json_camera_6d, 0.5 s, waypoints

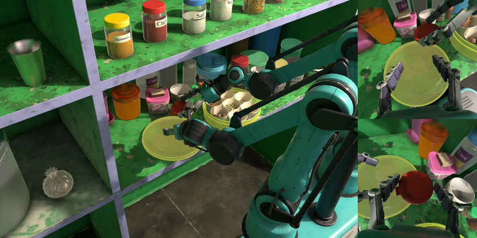R 12 -49 1341, -78 42 47, 11 -64 76, 93. L -2 34 1258, -22 -2 98, 96 -19 21, 82. Camera 905, -1 -77 -64
{"right": {"position": [0.012, -0.049, 1.341], "rotation": [-0.616, -0.642, -0.457, 0.107, -0.643, 0.758], "gripper": 0.093}, "left": {"position": [-0.002, 0.034, 1.258], "rotation": [-0.181, -0.982, -0.060, 0.958, -0.190, 0.213], "gripper": 0.082}}

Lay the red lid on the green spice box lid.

{"right": {"position": [-0.022, 0.040, 1.294], "rotation": [-0.617, -0.641, -0.457, 0.103, -0.641, 0.760], "gripper": 0.080}, "left": {"position": [-0.016, 0.101, 1.174], "rotation": [-0.117, -0.993, -0.015, 0.985, -0.118, 0.130], "gripper": 0.082}}
